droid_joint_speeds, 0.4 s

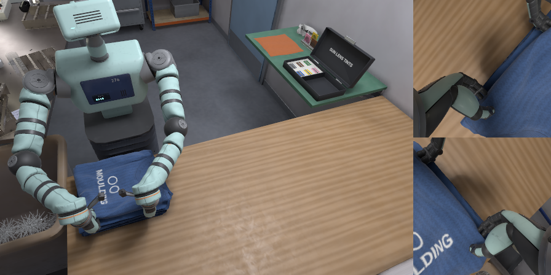R joints 68 31 -44 65 117 -135 86, 520 -154 94, -74 -4 -67, 67 3 -74, 27, tips 13 18 104, 18 58 105, 4 58 105. L joints 76 12 -39 47 106 -134 86, 530 39 95, -74 4 -67, -67 4 74, 26, tips 13 -19 104, 17 -57 105, 3 -58 105. Torso joints 245. Base. Camera 1014 66 985, -61 25 -75, 35 94 3

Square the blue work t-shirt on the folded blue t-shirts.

[0.00, 0.00, 0.00, 0.00, 0.00, 0.00, 0.00, 0.83, 0.000, 0.013, 0.000, 0.000, -0.017, 0.000, 0.000, -0.015, 0.000, 0.00, 0.00, 0.00, 0.00, 0.00, 0.00, 0.00, 0.83, 0.000, -0.011, 0.000, 0.000, 0.012, 0.000, 0.000, 0.015, 0.000, 0.000, 0.000, 0.000, 0.000]
